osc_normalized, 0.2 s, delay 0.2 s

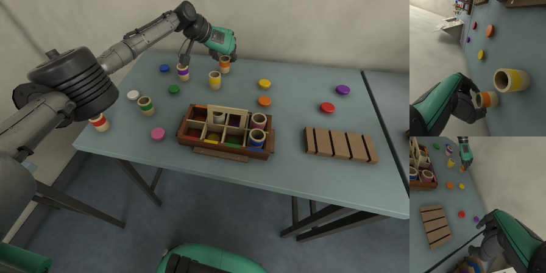R 519 -319 189, 9 -14 -99, 82 58 -1, 28, tips 15 17 124, 15 76 126, 7 44 74, -10 40 66, -21 39 60. L 762 115 53, 57 0 -82, 1 100 0, 20, tips 15 -22 124, 16 -70 125, 7 -44 69, -9 -40 62, -20 -39 56. Base. Camera 158 20 429, 56 18 -81, 24 -97 -5

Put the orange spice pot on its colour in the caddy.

[0.000, 0.000, 0.000, 0.000, 0.000, 0.000, 0.41, 0.000, 0.000, 0.000, 0.000, 0.000, 0.000, 0.000, 0.000, 0.000, 0.000, 0.000, 0.000, 0.000, 0.000, 0.000, -0.141, 0.017, 0.184, 0.001, -0.002, -0.128, 0.88, 0.000, 0.000, 0.000, 0.000, 0.000, 0.000, 0.000, 0.000, -0.006, -0.006, 0.001, -0.009, -0.003, 0.000, -0.009, 0.000, 0.000, 0.000]
